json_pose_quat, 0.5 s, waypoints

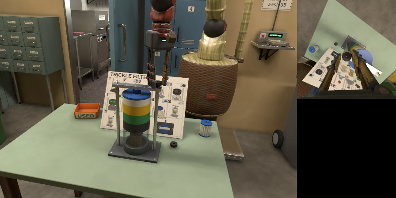R 600 -324 329, -1 0 -100, 45 -89 0, 40. Camera 1337 -331 572, -92 -3 -40, -5 100 4
{"arm": {"position": [0.600, -0.324, 0.329], "rotation": [0.001, 0.972, 0.233, -0.004], "gripper": 0.040}}

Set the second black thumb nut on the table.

{"arm": {"position": [0.599, -0.324, 0.328], "rotation": [0.000, 0.952, 0.306, -0.004], "gripper": 0.020}}
